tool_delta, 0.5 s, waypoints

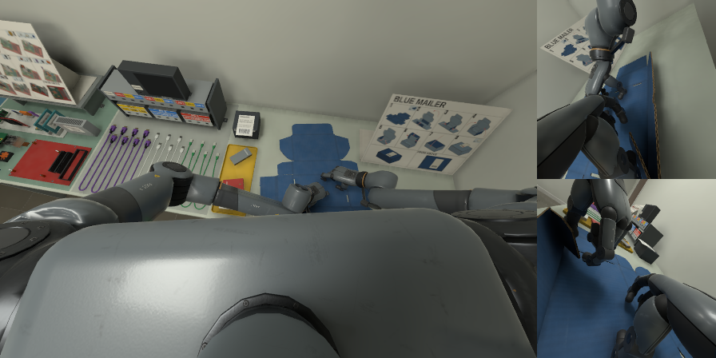R 283 761 282, -16 98 9, -80 -18 57, 29, tips 18 15 108, 27 77 109, 6 44 75, -13 40 67. L 181 725 190, -2 100 -1, -84 -2 -54, 29, tips 17 -15 108, 27 -77 109, 6 -44 75, -13 -40 67. Base. Head -3 69. Camera 1569, 0 93 37, 100 0 0

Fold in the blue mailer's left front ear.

R500497514497500500503t497497502i500500499m500500500r500500500 L496504491500500499501t501500500i501500500m500500500r500500499
